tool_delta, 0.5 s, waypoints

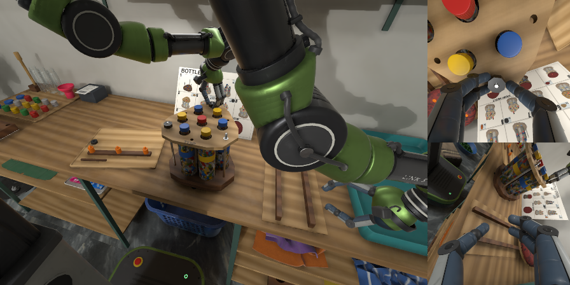R 303 427 291, -62 54 58, -3 -75 66, 32, tips 0 -25 145, 12 24 147, -12 24 147. L -6 366 678, 1 100 0, -72 1 69, 25, tips 0 21 145, 12 -22 147, -12 -20 147. Base. Camera 604, 0 64 77, 100 0 0

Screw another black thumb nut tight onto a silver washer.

R501500500500500500499t500500500i500500500m500500500 L499499499500501607479t500478490i500518493m500517493 B500500500
